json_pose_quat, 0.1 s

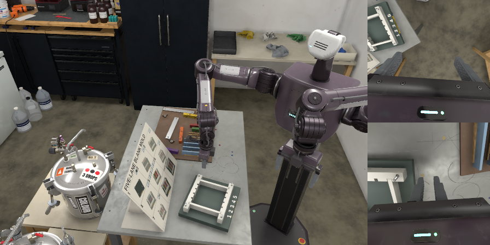R 416 -317 78, 1 -1 -100, -90 -43 0, 20. L 511 123 404, 0 0 -100, 0 100 0, 110. Base. Camera 1259 277 1162, -59 -51 -62, -65 76 -1
{"right": {"position": [0.416, -0.317, 0.078], "rotation": [0.001, 0.846, -0.533, 0.004], "gripper": 0.020}, "left": {"position": [0.511, 0.123, 0.404], "rotation": [0.001, 0.000, -1.000, 0.000], "gripper": 0.110}, "base": [0.000, 0.000, 0.000]}

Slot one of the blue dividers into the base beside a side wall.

{"right": {"position": [0.379, -0.380, 0.077], "rotation": [0.000, 0.861, -0.508, 0.003]}, "left": {"position": [0.511, 0.122, 0.404], "rotation": [0.000, 0.000, -1.000, 0.000]}}
